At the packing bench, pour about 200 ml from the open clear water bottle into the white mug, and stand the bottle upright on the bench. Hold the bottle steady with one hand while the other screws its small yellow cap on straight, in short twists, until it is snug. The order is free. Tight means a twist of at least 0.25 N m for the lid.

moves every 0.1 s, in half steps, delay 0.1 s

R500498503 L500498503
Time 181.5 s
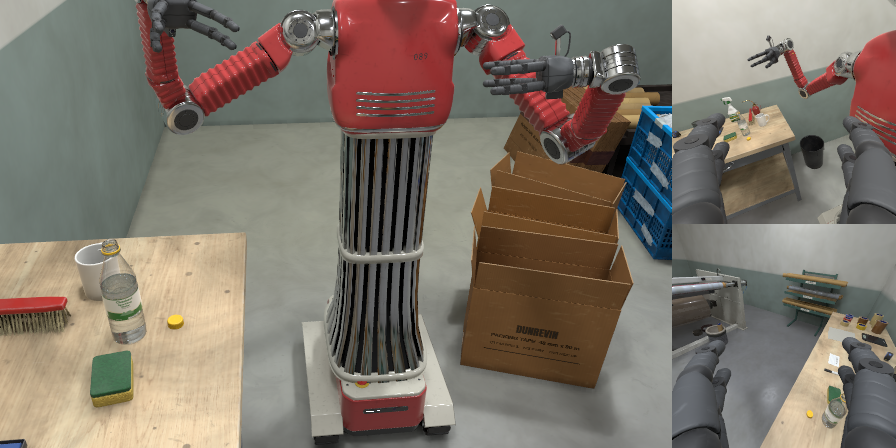C532 R435569524554525419419488442126t518426647i518574647m482574647r482426647e403632596 L579591535401512512514522596126t518574647i518426647m482426647r482574647e644644583

R501504501 L500504503
R500516500e495516510 L500516500e500518500
R500532500e491530514 L500532500e501536499
R500546500e494544511 L500546500e501548501
R499548501e500548508 L500548500e500548503
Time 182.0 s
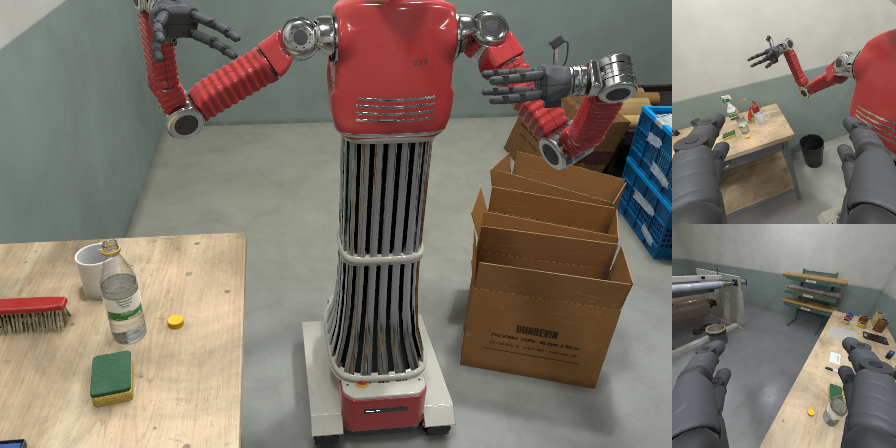C532 R435575524554525420419488442126t518426647i518574647m482574647r482426647e403636598 L579596535401512512514522597126t518574647i518426647m482426647r482574647e644648583

R500544503e500546506 L501544501e501546501
R500536503e497540503 L500536503e501542499
R500534503e496538501 L499534501e502540496
R500528503e493532501 L499528501e502538493
R500514503e493516501 L500514503e502524493
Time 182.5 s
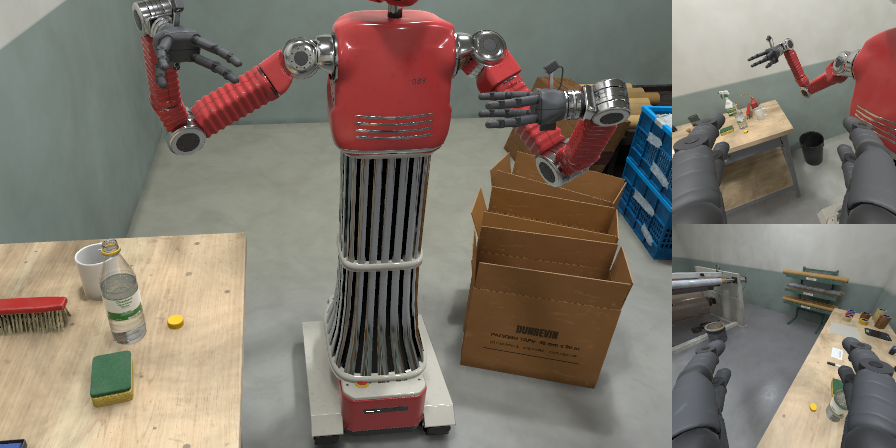C532 R435587524554525419419488442126t518426647i518574647m482574647r482426647e402648599 L579608535401512512514522597126t518574647i518426647m482426647r482574647e644660583

R499500501
hold
L500498503
hold
R500500500t500501500i500499500m500499500r500501500
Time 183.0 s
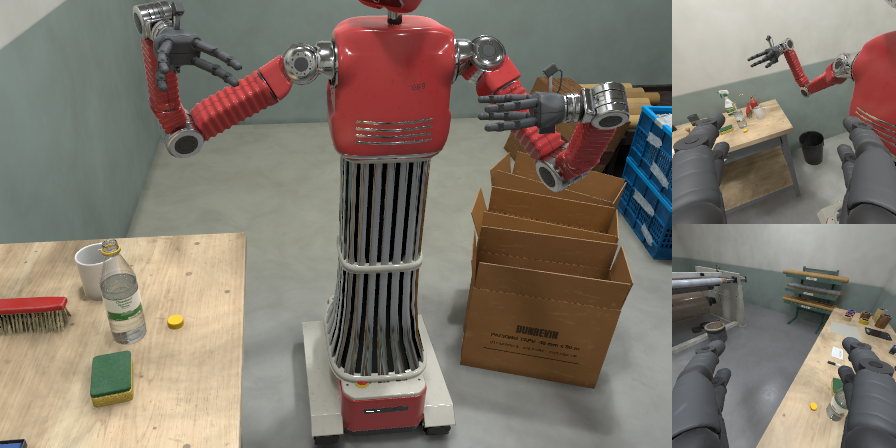C532 R434588524554525419419488442126t518426647i518574647m482574647r482426647e401650599 L579609535401512512514522597126t518574647i518426647m482426647r482574647e645663582

R495514494501506499500t500504500i500496500m500496500r500504500
R487532485501512499500t500508500i500492500m500492500r500508500
R477554475504520499500t500510500i500490500m500490500r500510500
R469572463507526499500t500510500i500490500m500490500r500510500
R467580460507530496500t500508500i500496500m500496500r500504500
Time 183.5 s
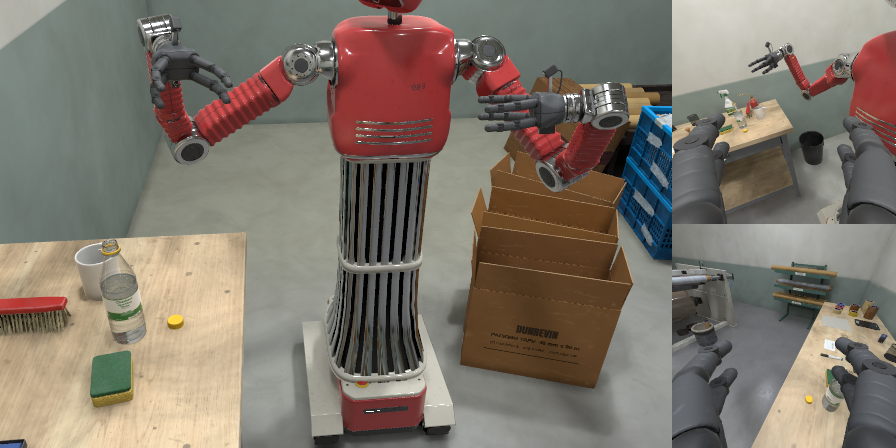C532 R430599518542527414412491454109t518437647i518563647m482563647r482437647e405658602 L579609535401512512514522597126t518574647i518426647m482426647r482574647e645663582

R467580460507530496500t500505500i500496500m500496500r500504500
R468580459509530498500t500499500
R467580457509530498500t500507502i500479501m500479501r500521501
R467582457506530497500t500497500i500499500m500499500r500501500
R465580459506530497500t500501499i500502499m500502499r500498499e533540510
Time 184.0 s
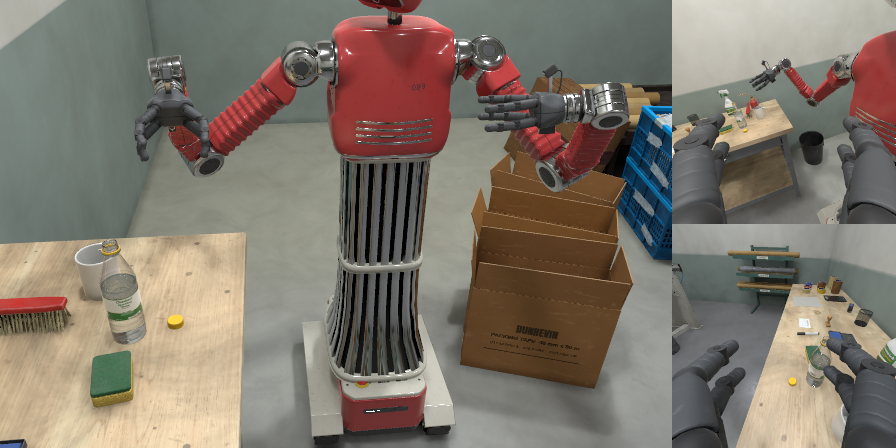C532 R420622506518532407402496480089t518444648i518549648m482549648r482451648e413670608 L579609535401512512514522597126t518574647i518426647m482426647r482574647e645663582

R465578459507532496500e532536503
R467578457507532496500e533530500
R468580456507530499500e533528497
R468580456507526499500e532526490
R471578450506524497500e532524482
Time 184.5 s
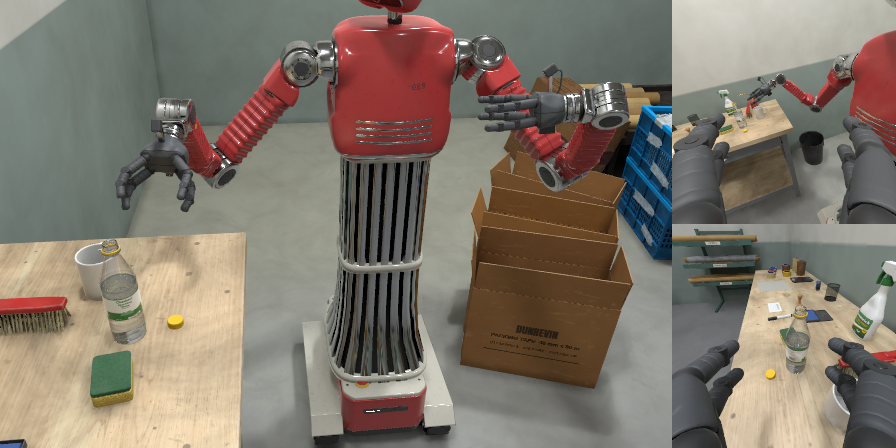C532 R410645493493539408400499507099t518443646i518558647m482558647r482442647e421678607 L579609535401512512514522597126t518574647i518426647m482426647r482574647e645663582

R474572445504520499500e531518475
R480564442501512499500e527512473
R486556443501506499500e520506471
R490540453500502500500e513500475
R494524470e509500483
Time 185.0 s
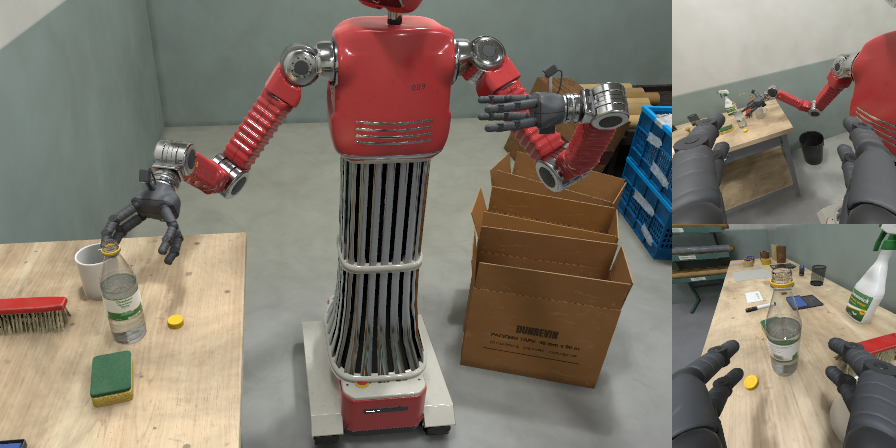C532 R405662478484541410401500517099t518443646i518558646m482558646r482442646e427681600 L579609535401512512514522597126t518574647i518426647m482426647r482574647e645663582

R496508487
R499500499
hold
hold
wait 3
R500494503
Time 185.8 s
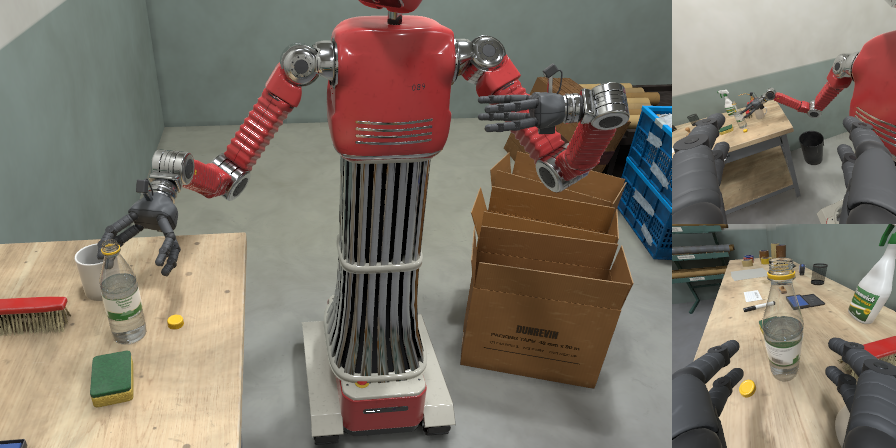C532 R404664476484541410401500517099t518443646i518558646m482558646r482442646e428681599 L579609535401512512514522597126t518574647i518426647m482426647r482574647e645663582

hold
hold
hold
R498504486t500503500i500497500m500497500r500503500
R494512470t500506500i500495500m500495500r500505500
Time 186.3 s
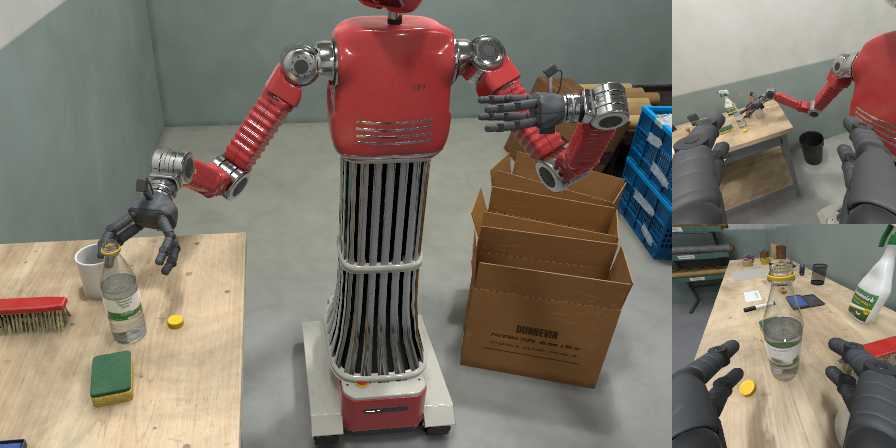C532 R404663476484541410401500517099t518443646i518558646m482558646r482442646e428680598 L579609535401512512514522597126t518574647i518426647m482426647r482574647e645663582

R492516461t500505500i500495500m500495500r500505500
R492516459i500495500m500495500r500505500
R492516456t500501500i500495500m500495500r500505500
R494518457t500501500i500494500m500494500r500506500
R495514467t500502500i500494500m500494500r500506500e510494472
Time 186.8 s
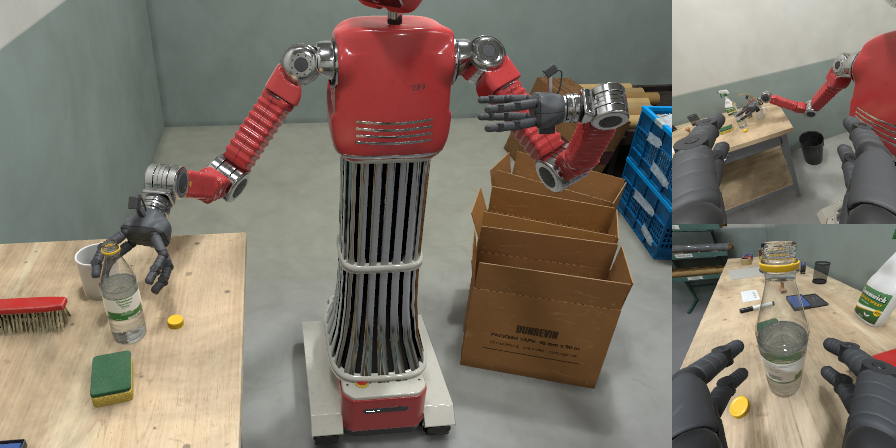C532 R402669465484541410401500517087t518448646i518551646m482551646r482449646e429677590 L579609535401512512514522597126t518574647i518426647m482426647r482574647e645663582

R495508480t500503500i500495500m500495500r500505500e509496481
R499500493t500504500i500495500m500495500r500505500
R500496500t500504500i500495500m500495500r500505500
Rt500504500i500495500m500495500r500505500
Rt500504500i500495500m500495500r500505500
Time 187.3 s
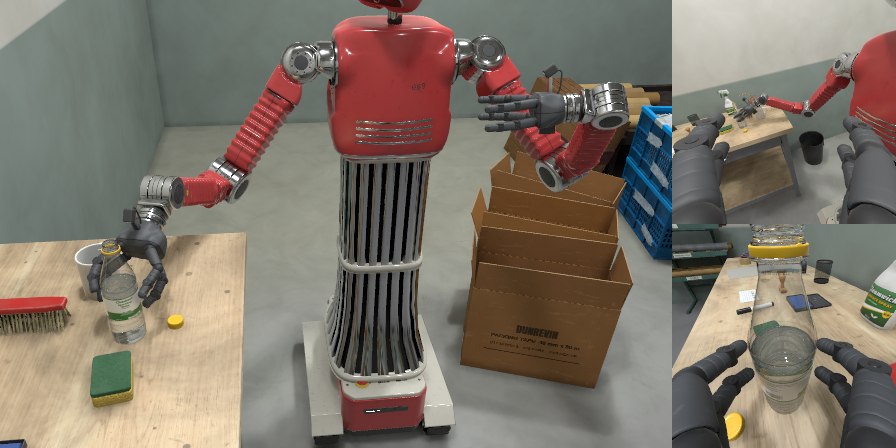C532 R402670461484541410401500517074t518453646i518543646m482543646r482457646e430677587 L579609535401512512514522597126t518574647i518426647m482426647r482574647e645663582

Rt500504500i500495500m500495500r500505500
Rt500505500i500495500m500495500r500505500
Rt500505500i500495500m500495500r500505500
Rt500505500i500495500m500495500r500500501
Rt500505500i500500501m500500501r500499500
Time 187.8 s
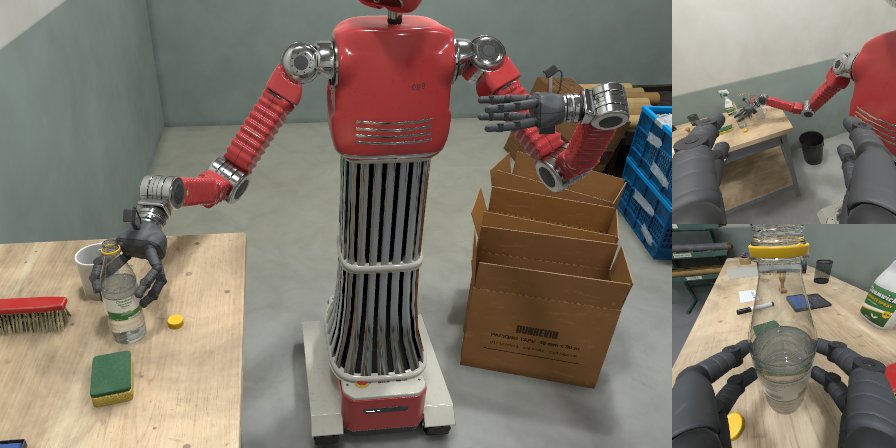C532 R402670461484541410401500517063t518459646i518537646m482537646r482462646e430677587 L579609535401512512514522597126t518574647i518426647m482426647r482574647e645663582

Rt500505500i500501500m500501500
Rt500505500
Rt500502500i500495499m500495499r500505500
Rt500507499i500486498m500487498r500512499
Rt500512498i500479496m500480496r500519497
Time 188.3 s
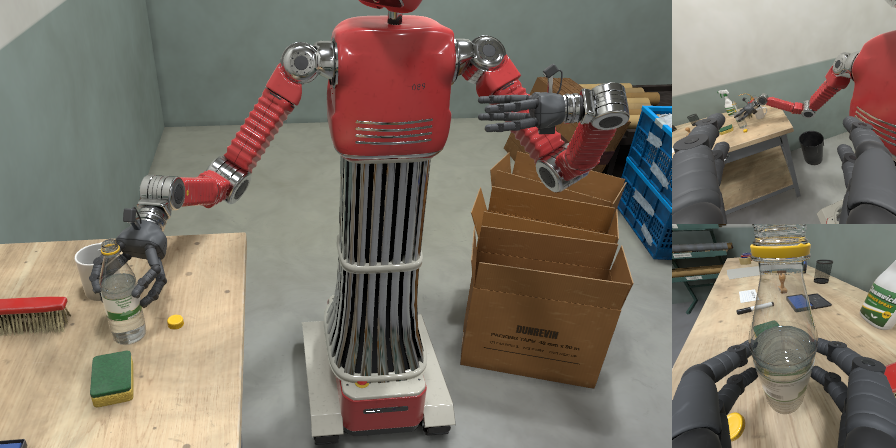C532 R402670461484541410401500517057t518463647i518537646m482537646r482462647e430677587 L579609535401512512514522597126t518574647i518426647m482426647r482574647e645663582

R500494503t500513497m500481496r500519496
R500474506502500496500
R502450511502500490500
R504438526501500480500
R506444540503502470500e493496501
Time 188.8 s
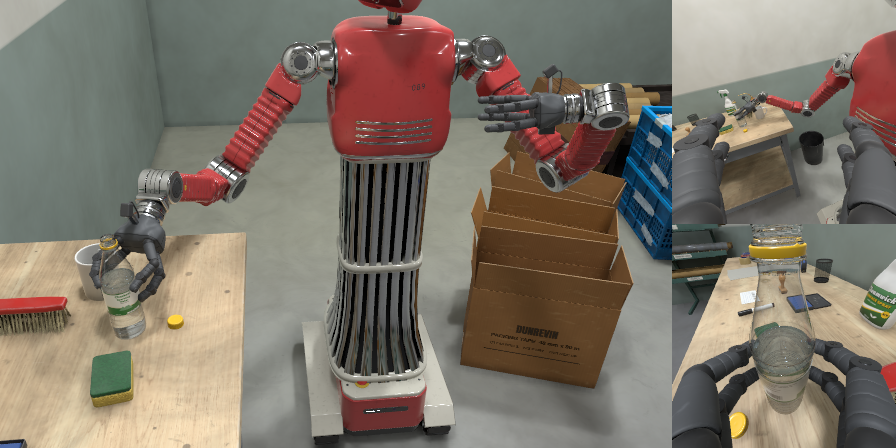C532 R402665462487543410402505517051t518466646i518533646m482533646r482464646e428675587 L579609535401512512514522597126t518574647i518426647m482426647r482574647e645663582

R506464548503502465500e500504508
R507484550503500462500e502510514
R507496550503500462500
R507500550503502462500
R507502550505502463500
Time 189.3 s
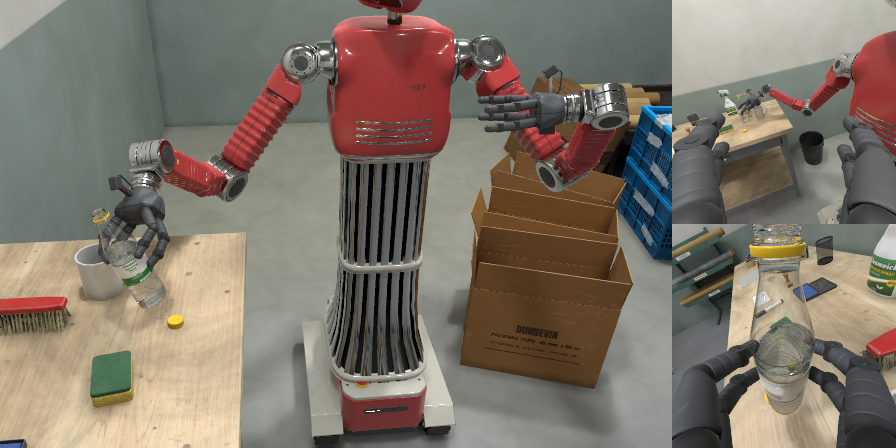C532 R404660475501548412409537519051t518466646i518533646m482533646r482465646e428678591 L579610535401512512514522597126t518574647i518426647m482426647r482574647e645663582

R507504550505500463500
R509504549505500461500e515516513
R508504547505502461500
R508506544503502462500
R506508540505500463500
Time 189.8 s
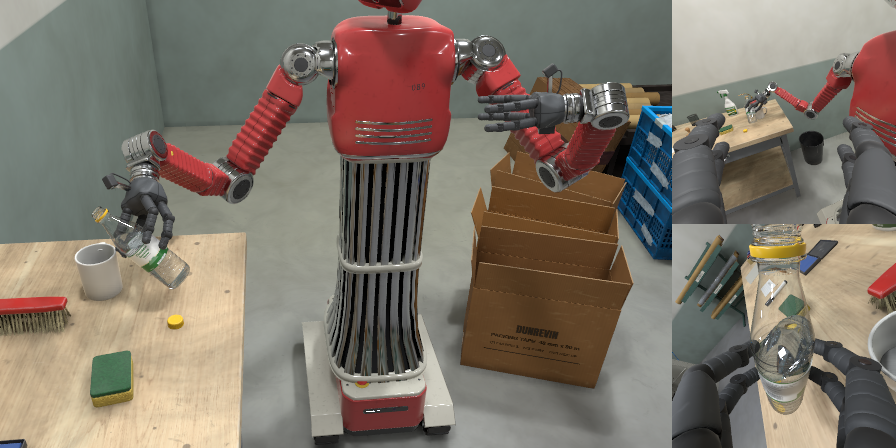C532 R407662488517548414428566522051t518466646i518533646m482533646r482465646e432682595 L579609535401512512514522597126t518574647i518426647m482426647r482574647e645663582

R504512537505500463500
R503514533505502463500e518514505
R503516524505502466500e521512500
R503516519504500469500
R502512511503500476500
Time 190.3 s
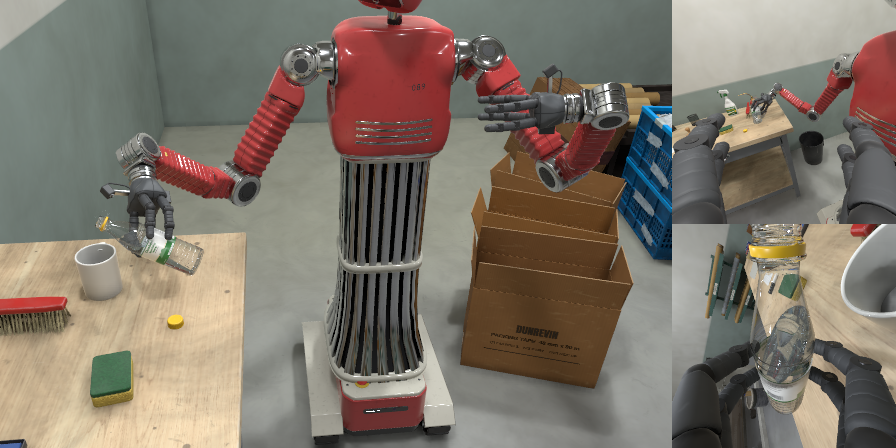C532 R408666496531543416453585526051t518466646i518533646m482533646r482465646e436685597 L579609535401512512514522597126t518574647i518426647m482426647r482574647e645663582

R501506507501500486500
R501500504500500494500
R500498503500500497500
R500496503
hold
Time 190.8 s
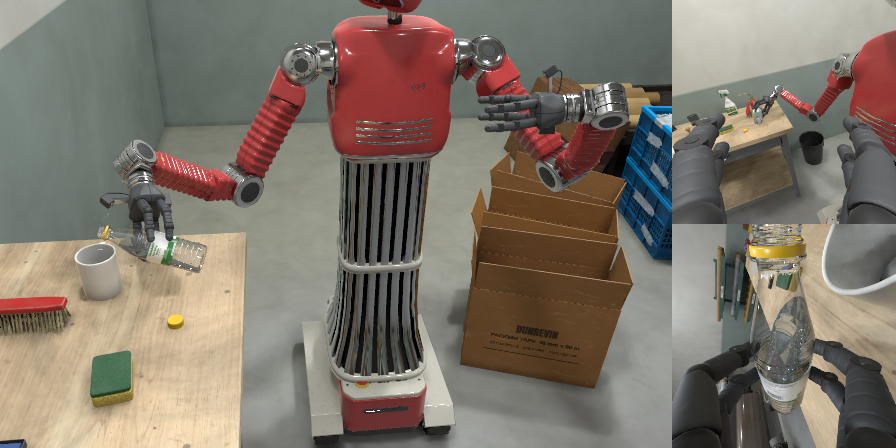C532 R409668497536541416462588527051t518466646i518533646m482533646r482465646e437686597 L579609535401512512514522597126t518574647i518426647m482426647r482574647e645663582

R500494503501502499500
R503494500503504492500
R504492496505508485500
R506492492508512476500
R506490489511514471500t500513498i500480496m500480496r500519496
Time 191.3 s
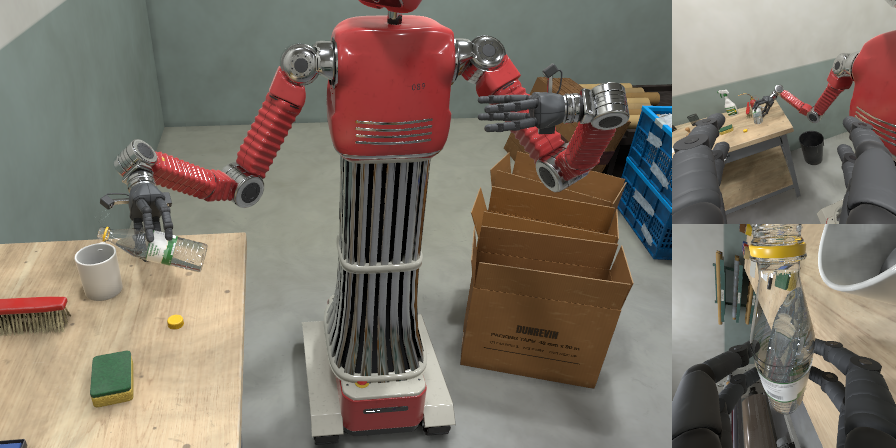C532 R409668496535541416470590531051t518466646i518533646m482533646r482465646e438686596 L579609535401512512514522597126t518574647i518426647m482426647r482574647e645663582

R503486489513514470500e511496474
R501482489511514471500
R500484494508510479500
R500490497505506490500t500513497i500479495m500478495r500519496
hold
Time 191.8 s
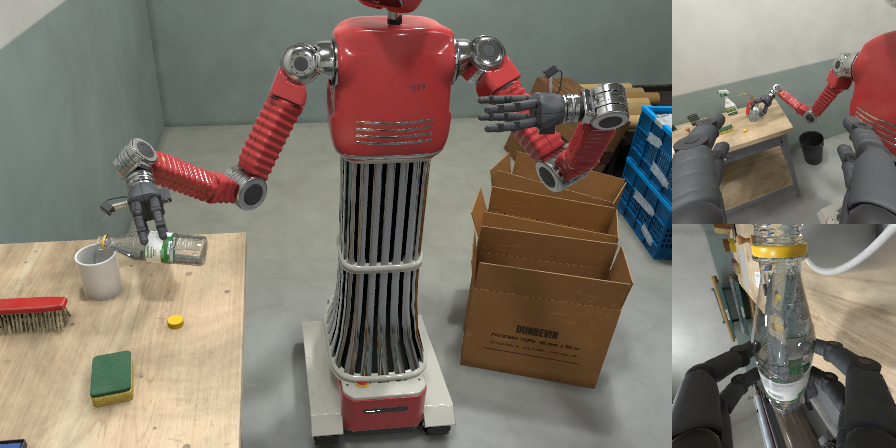C532 R410665493535541416496591542050t518467646i518533646m482534646r482466646e440684591 L579610535401512512514522597126t518574647i518426647m482426647r482574647e645663582

R500492503500500497500
R500492503500500497500
R500494500500502497500
R500494500
R500494500501500499500
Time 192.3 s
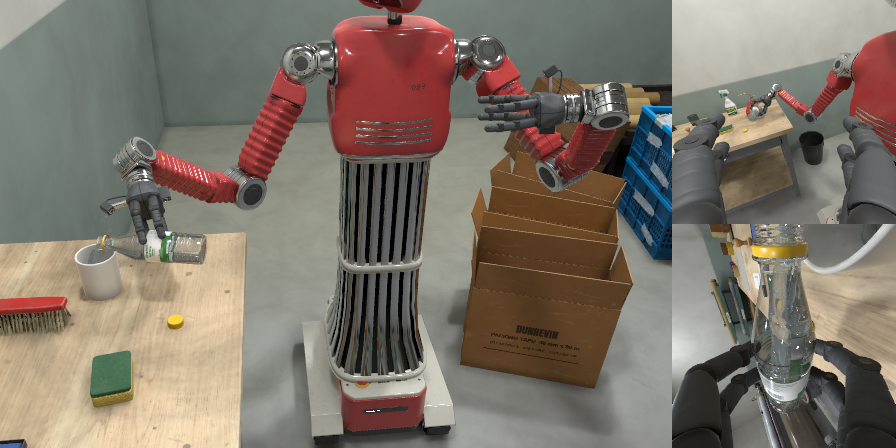C532 R410665493535541416498590543050t518467646i518533646m482534646r482466646e440684590 L579609535401512512514522597126t518574647i518426647m482426647r482574647e645663582

R499494501500500497500
R500494503500502497500
R501492501500502497500
hold
R500494500501500499500
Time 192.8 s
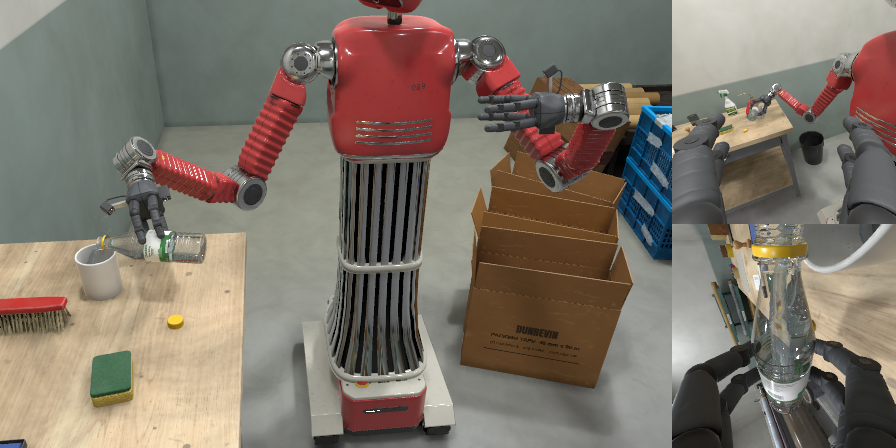C532 R410664492535541415501590543050t518467646i518533646m482534646r482466646e440684590 L579609535401512512514522597126t518574647i518426647m482426647r482574647e645663582

R499494501501500499500
R499494501500502497500
R499494501500502497500
R501494501500502497500
R501494501
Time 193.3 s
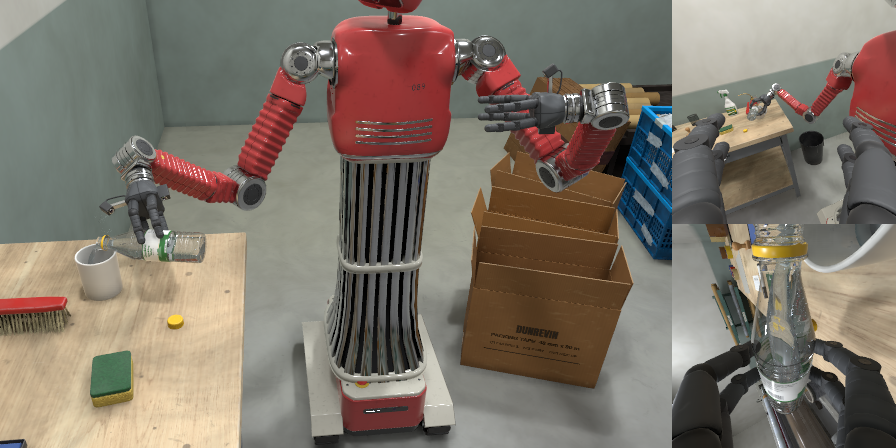C532 R409664492535541416503590544050t518467646i518533646m482533646r482466646e439684589 L579609535401512512514522597126t518574647i518426647m482426647r482574647e645663582

R500494500500500497500
R499494501502500496500
R499494501
R499494501501502499500
R500494500
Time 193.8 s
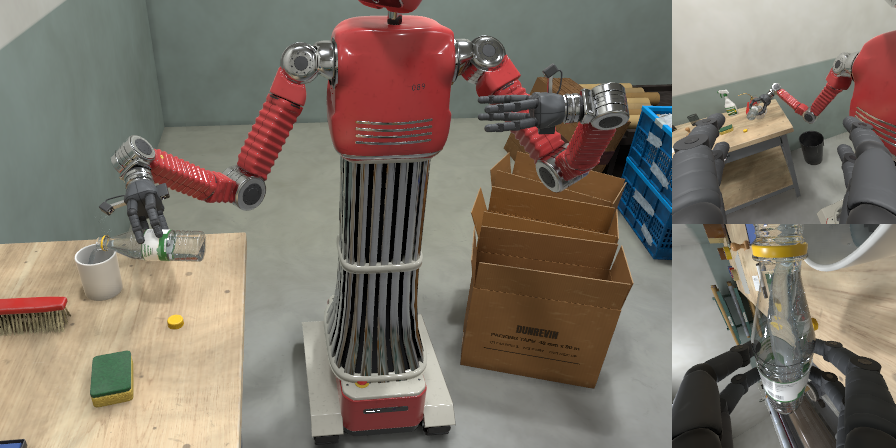C532 R409663492535541416505589545050t518467646i518533646m482533646r482466646e439683589 L579609535401512512514522597126t518574647i518426647m482426647r482574647e645663582

R500494500500502497500
hold
R500494503500500497500
hold
R500494500501502499500
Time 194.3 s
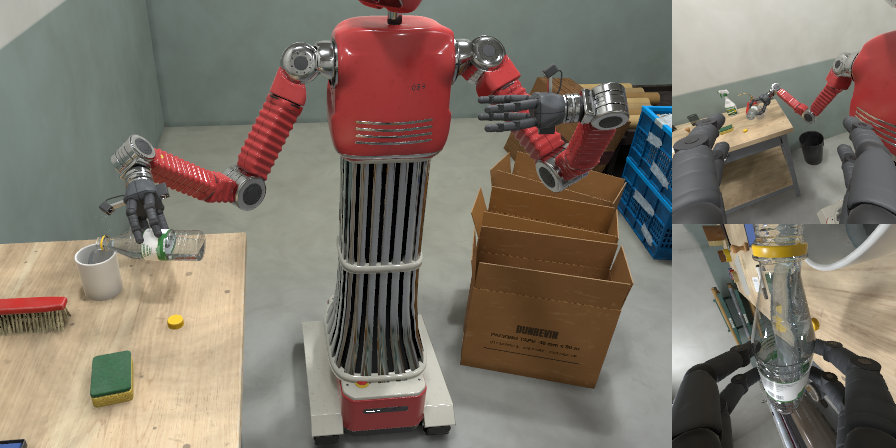C532 R409663492535541416507589546050t518467646i518533646m482533646r482466646e439683588 L579609535401512512514522597126t518574647i518426647m482426647r482574647e645663582

R500494500501502499500
R500494500500500497500
R499494501500500497500
R499494501500502497500
hold
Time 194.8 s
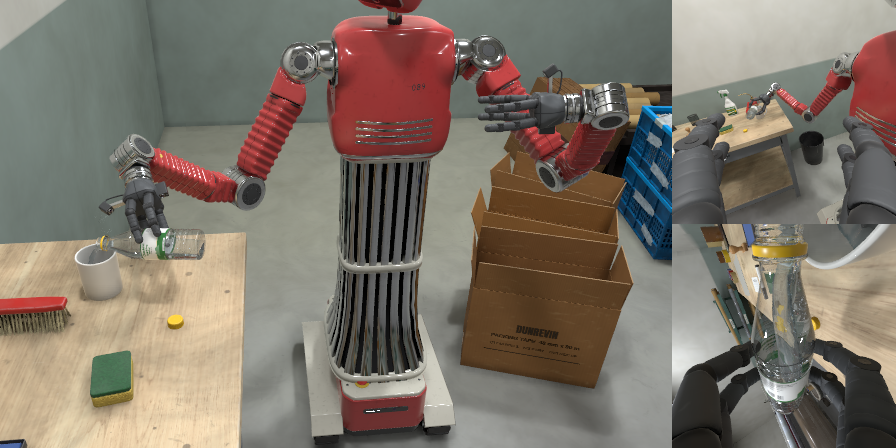C532 R409662491535541416509588546050t518467646i518533646m482533646r482466646e439683588 L579609535401512512514522597126t518574647i518426647m482426647r482574647e645663582

R500494500501502499500
hold
R500494500500500497500
R500494500500500497500
R500496503500500500500
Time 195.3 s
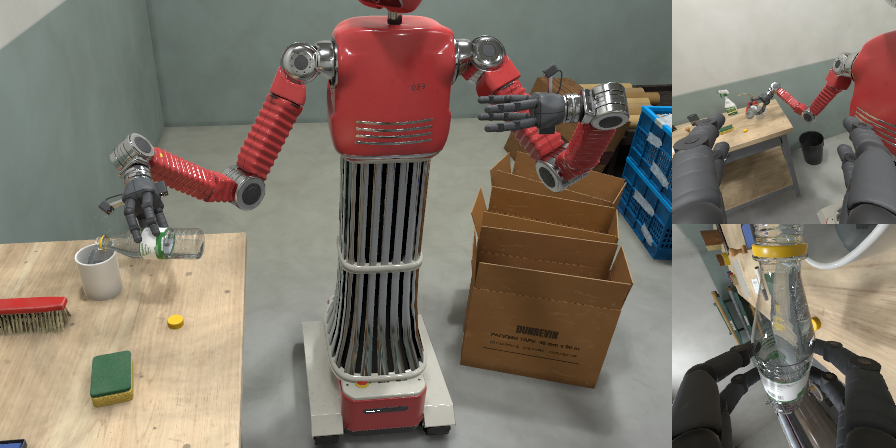C532 R409662491535541416512588547050t518467646i518533646m482533646r482466646e439682587 L579609535401512512514522597126t518574647i518426647m482426647r482574647e645663582

R502508509495494512500e507508507
R503518516490488525500
R503520519487486530500
R500518518487484530500
R499512517487484530500
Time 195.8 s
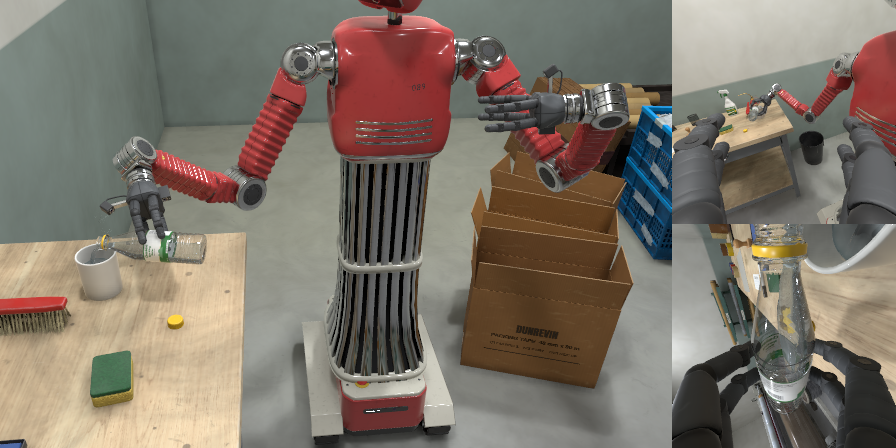C532 R410665493535541416495591542050t518467646i518533646m482533646r482466646e439685591 L579609535401512512514522597126t518574647i518426647m482426647r482574647e645663582

R496506514487486530500
R495500515487486528500e495504515
R494498514489486526500
R497498508493492517500
R498498504497498506500
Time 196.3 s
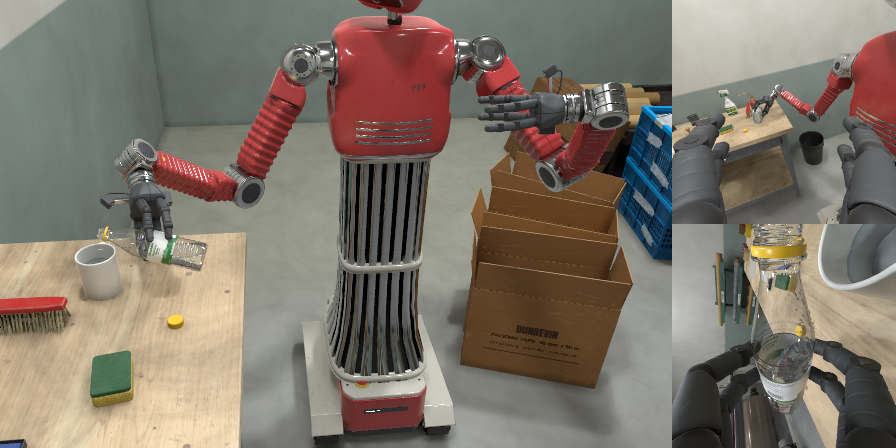C532 R409668497535541416462588528050t518467646i518533646m482533646r482466646e437686597 L579609535401512512514522597126t518574647i518426647m482426647r482574647e645663582

hold
hold
R500496500
hold
hold
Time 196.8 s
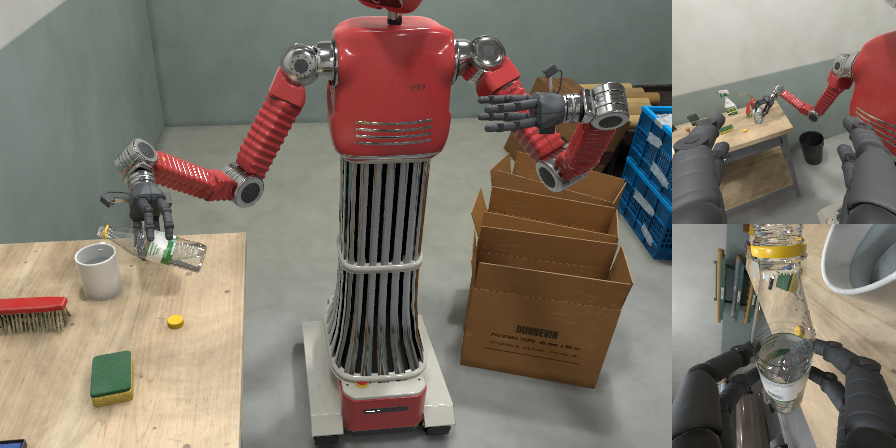C532 R409668497535541416461588527050t518467646i518533646m482533646r482466646e437686598 L579609535401512512514522597126t518574647i518426647m482426647r482574647e645663582

hold
hold
hold
hold
hold
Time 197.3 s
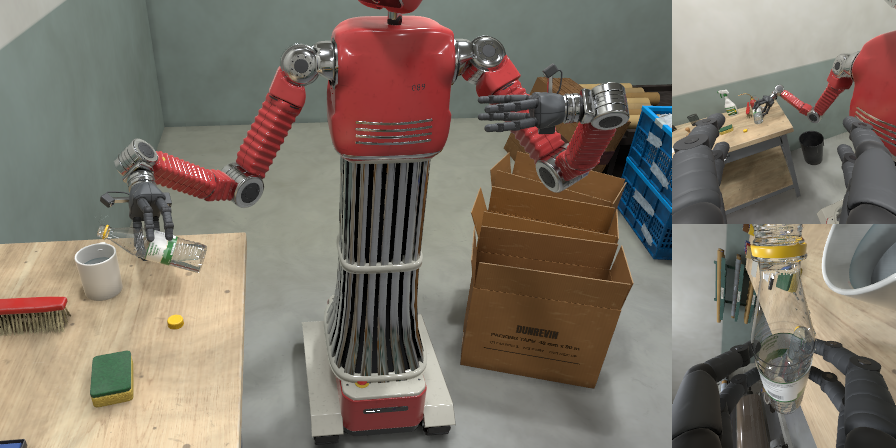C532 R409668497535541416462588527050t518467646i518533646m482533646r482466646e437686598 L579609535401512512514522597126t518574647i518426647m482426647r482574647e645663582

hold
hold
hold
hold
hold
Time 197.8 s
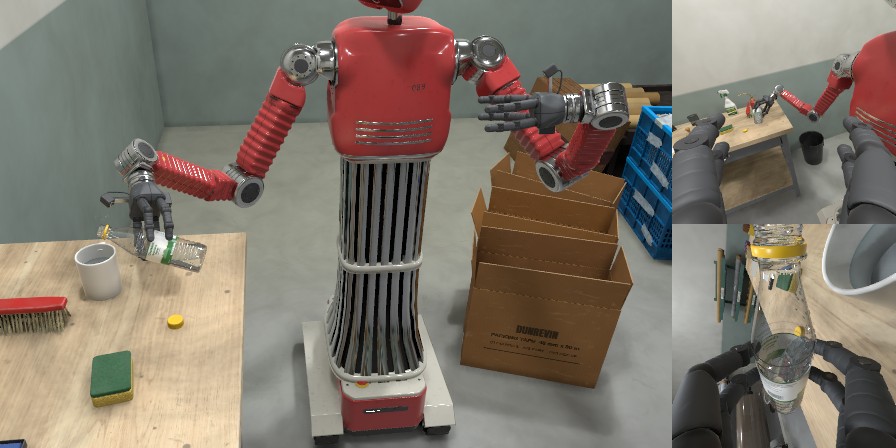C532 R409668497535541416462588527050t518467646i518533646m482533646r482466646e437686597 L579609535401512512514522597126t518574647i518426647m482426647r482574647e645663582

R503492506497496506500
R507484510494492514500
R509478516489488524500
R512476519487484528500
R517478525486482529500e496502520
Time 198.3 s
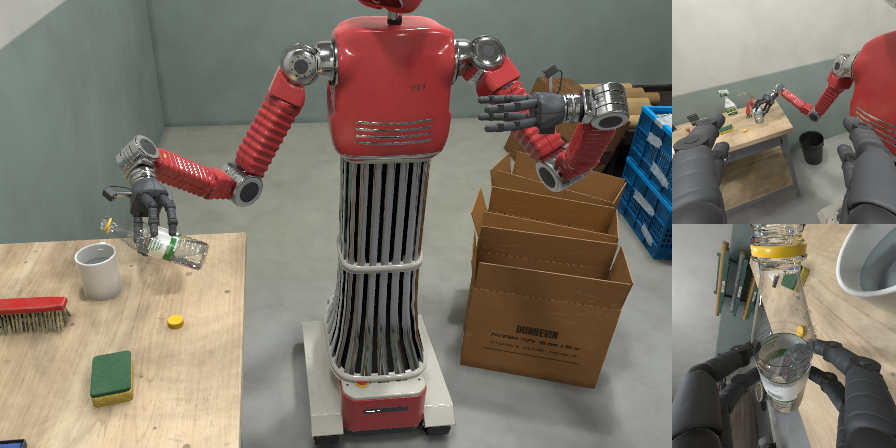C532 R410665499535540416449584519050t518467646i518533646m482533646r482466646e435686600 L579609535401512512514522597126t518574647i518426647m482426647r482574647e645663582

R520480531486484532500e502506523
R524482535486484532500
R525486537486482529500
R528488540486482529500
R530490543486482532500
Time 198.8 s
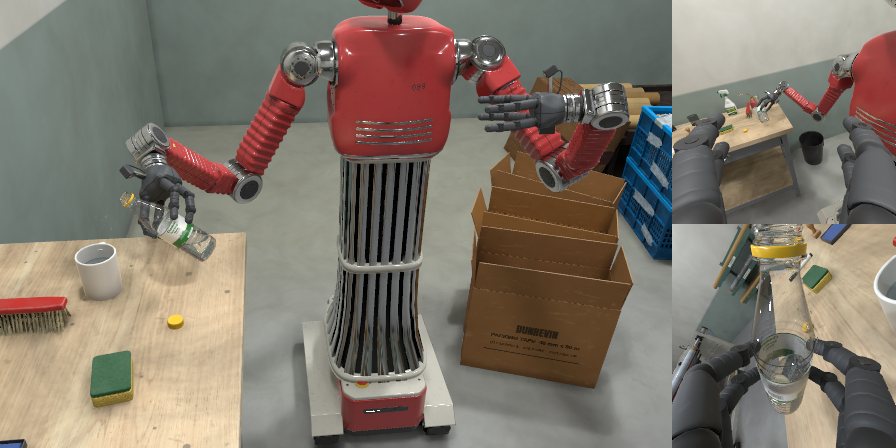C532 R416661508537540416425566498050t518467646i518533646m482533646r482466646e435688609 L579609535401512512514522597126t518574647i518426647m482426647r482574647e645663582

R532490544487484530500
R533492546486484529500e514512536
R533492546486482529500e515512535
R532490544487482530500e511508536
R533492546486482532500
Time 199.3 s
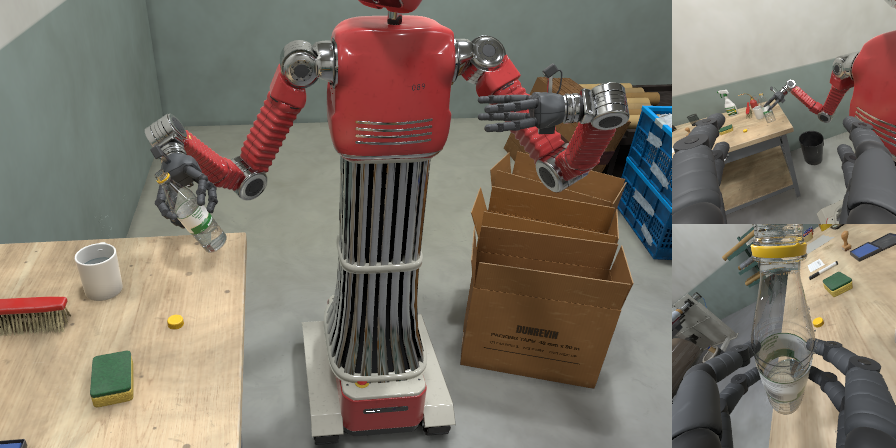C532 R425659520538540417411540478050t518467646i518533646m482533646r482466646e438691619 L579609535401512512514522597126t518574647i518426647m482426647r482574647e645663582

R530494545486482532500
R530500545486484529500
R530510543487484528500
R525530534489486524500
R517544525492490518500
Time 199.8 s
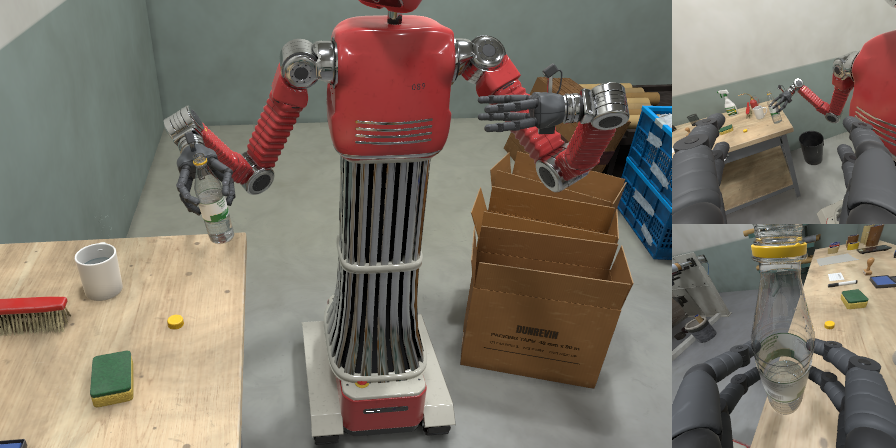C532 R434661531539540417408510461050t518467646i518533646m482533646r482466646e444693632 L579609535401512512514522597126t518574647i518426647m482426647r482574647e645663582

R512542516495494512500e537512529
R505530509497496506500
R503518503
R500508503501498501500
hold
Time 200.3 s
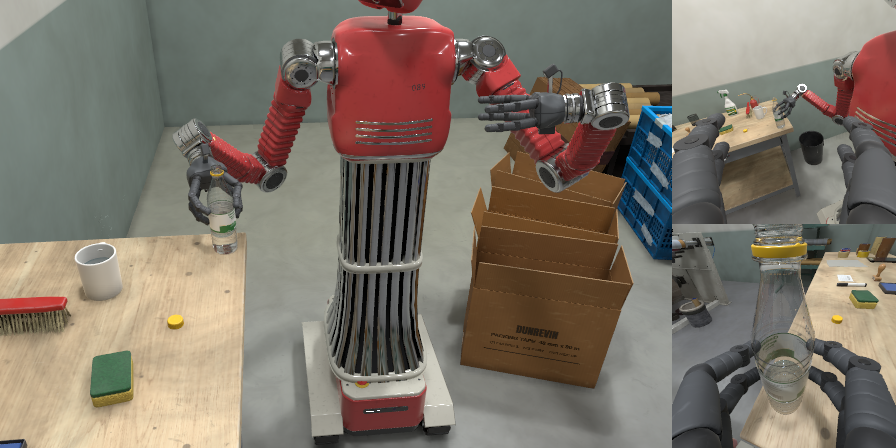C532 R436670534540540418410501457050t518467646i518533646m482533646r482466646e450695637 L579609535401512512514522597126t518574647i518426647m482426647r482574647e645663582

hold
hold
R500498500t500510498i500485497m500484497r500515497 L483504502500498500500t500498500i500502500m500502500r500498500
Rt500503499i500495499m500495499r500505499 L463510504501498499500t500495500i500505500m500505500r500495500
Rt500499500i500501500m500501500r500499500 L443518503504496499500t500492500i500508500m500508500r500492500
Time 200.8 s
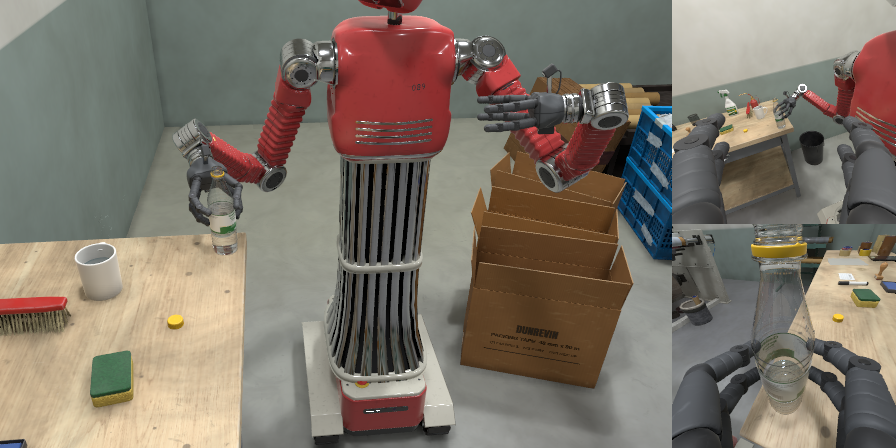C532 R436670534540541418410501457050t518467646i518533646m482533646r482466646e449695637 L576610535401512511513522597126t518573647i518427647m482427647r482573647e643664582

L430524504504494499500t500490500i500510500m500510500r500490500
L426526505504494499500t500490500i500510500m500510500r500490500
Rt500500499i500501500m500501500r500501500 L426524505504494499500t500494502i500513503m500513503r500487503
Rt500498500i500502500m500502500r500498500 L423526505503494497500t500505500i500499500m500499500r500501500
R500496500t500494500i500507500m500507500r500494500 L423526505503494497500t500504499i500500499m500500499r500500499
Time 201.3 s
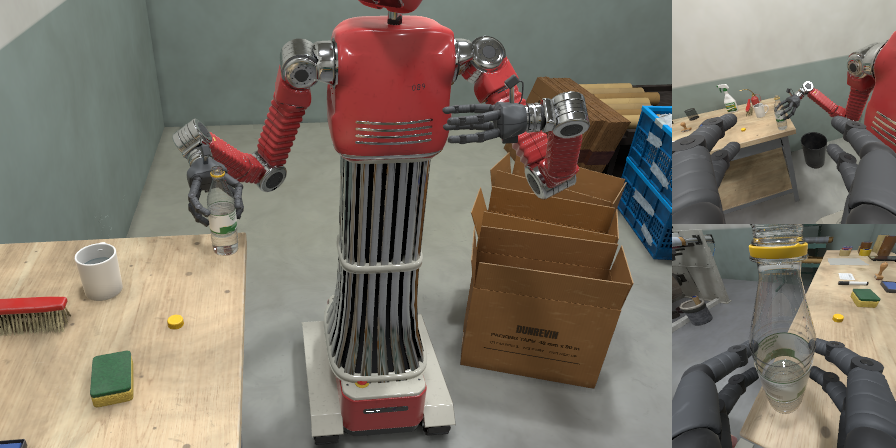C532 R436670534540541418410501457056t518464646i518536646m482536646r482463646e449695637 L557617536401513507509518598102t518560648i518442648m482442648r482558648e636670583

R500492500t500489500i500511500m500511500r500490500 L423526505506492497500t500499498
R501486501t500488500i500512500m500512500r500488500 L426524505506492497500t500495499
R501468501t500492500i500508500m500508500r500493500 L426524505503494497500t500484501i500519501m500519501r500481501
R500446497501502501500t500497500 L426526505503494497500t500498500i500501500m500501500r500499500
R502420493504502502500m500501500e441480459 L423526505504494499500i500497500m500497500r500503500
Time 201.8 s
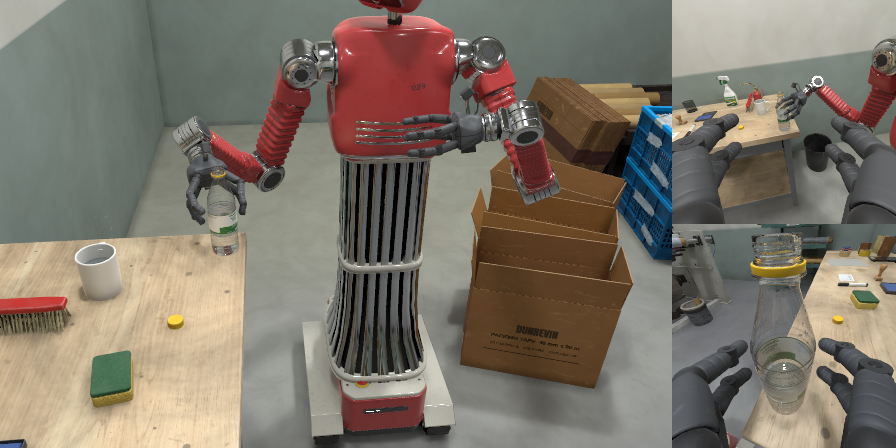C532 R436665534540541418410501457082t518451646i518548647m482548647r482451647e445693634 L536625537401515501503513599090t518554647i518448647m482448647r482552647e627675582

R505402493506500503500e424468442 L426526505504494499500
R505394493506500503500e411454435 L425526503504494499500
R503398489508500503500e407442433 L426524502504492499500
R500406470512502505500 L426524505504492496500
R493418447519502507500 L425526506504494496500e448514502
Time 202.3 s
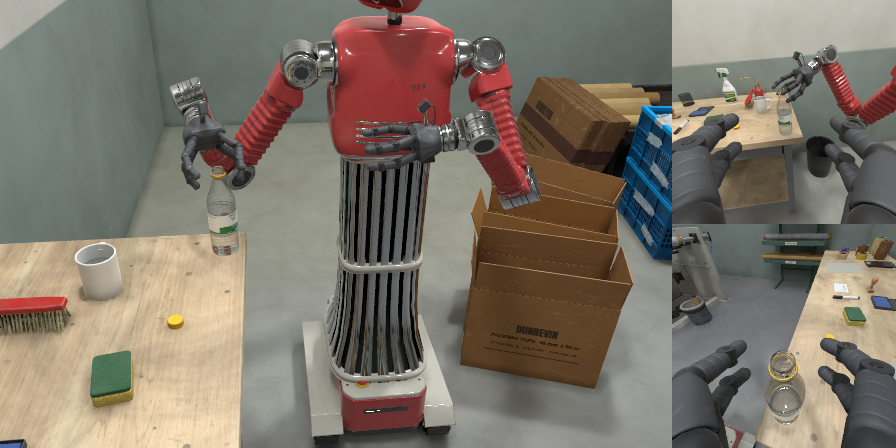C532 R437640531537548421409501458082t518451646i518549647m482549647r482451647e420679616 L515633537402517496497509600102t518559646i518441647m482441647r482559647e615678581

R485454424525502510500 L425526503504494499500
R481486407530502513500 L425526503504494499500
R479506408529504511500 L432524505503494497500
R481512420526504511500 L440520505503494497500
R484514428524504511500e471412456 L442518504504494499500
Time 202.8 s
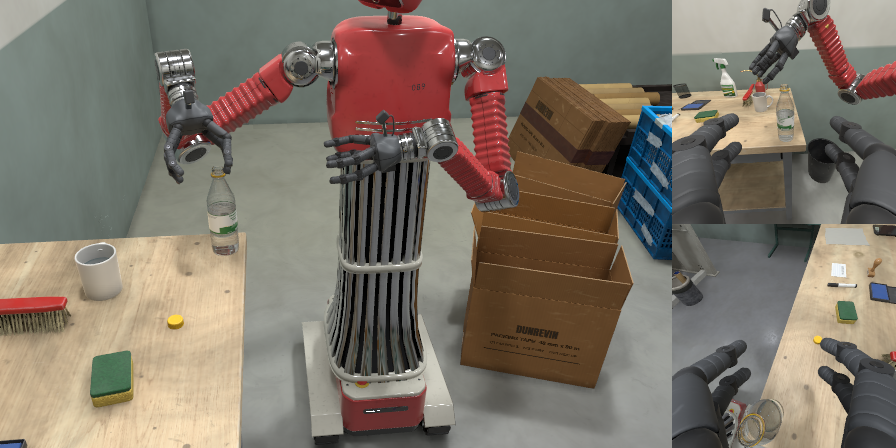C532 R432634509529571435408502461082t518451646i518549647m482549647r482451647e400648601 L495640538402519491492505600102t518559646i518441647m482441647r482559647e602681582

R485518438522502510500e485430457 L447516504
R487522444521502508500e498450453 L452516503501496499500
R489526446521502508500e517476439 L450518505501496499500
R490532444522502510500e537498421 L446520503504496499500
R492538440526502511500 L440522503504496499500
